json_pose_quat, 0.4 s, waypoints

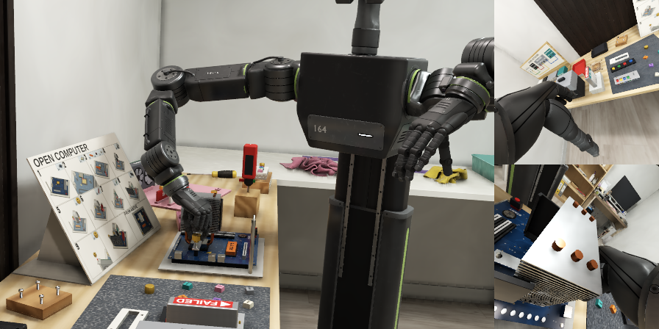R 345 -255 76, 0 1 -100, -28 96 0, 8, tips 13 25 104, 13 53 105, 6 38 53, -9 36 47, -18 35 43. L 494 294 351, 0 0 -100, -87 50 0, 81, tips 13 10 103, 18 -89 104, 3 -90 105, -11 -90 102, -24 -88 86. Base. Camera 1341 517 513, -82 -53 -20, -55 83 6
{"right": {"position": [0.345, -0.255, 0.076], "rotation": [0.002, -0.140, 0.990, 0.003], "gripper": 0.008, "thumb": [0.013, 0.025, 0.104], "index": [0.013, 0.053, 0.105], "middle": [0.006, 0.038, 0.053], "ring": [-0.009, 0.036, 0.047], "little": [-0.018, 0.035, 0.043]}, "left": {"position": [0.494, 0.294, 0.351], "rotation": [0.000, -0.500, 0.866, -0.001], "gripper": 0.081, "thumb": [0.013, 0.010, 0.103], "index": [0.018, -0.089, 0.104], "middle": [0.003, -0.090, 0.105], "ring": [-0.011, -0.090, 0.102], "little": [-0.024, -0.088, 0.086]}, "base": [0.000, 0.000, 0.000]}

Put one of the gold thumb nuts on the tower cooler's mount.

{"right": {"position": [0.345, -0.255, 0.066], "gripper": 0.000, "thumb": [0.014, 0.039, 0.100], "index": [0.015, 0.040, 0.101], "ring": [-0.009, 0.035, 0.048]}}
